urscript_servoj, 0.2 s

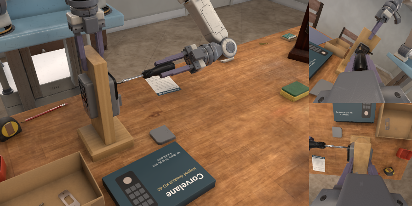R joints -24 30 88 0 62 25, 711 8 285, 1 0 -100, 0 -100 0, 35. L joints 30 72 69 64 108 -108, 738 205 221, -2 -100 -2, -79 1 62, 29. Torso joints 726. Camera 1365 -194 649, -69 41 -60, 52 86 -1
servoj([-0.4235, 0.5275, 1.5299, -0.0051, 1.0753, 0.4276]) # right
rq_move(143) # right
servoj([0.5169, 1.2642, 1.2058, 1.1215, 1.8803, -1.8827]) # left
rq_move(164) # left
set_torso([0.726])

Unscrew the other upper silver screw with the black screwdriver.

servoj([-0.4274, 0.5351, 1.5412, -0.0022, 1.0651, 0.4259]) # right
rq_move(175) # right
servoj([0.5020, 1.2508, 1.2315, 1.1287, 1.8655, -1.9460]) # left
rq_move(195) # left
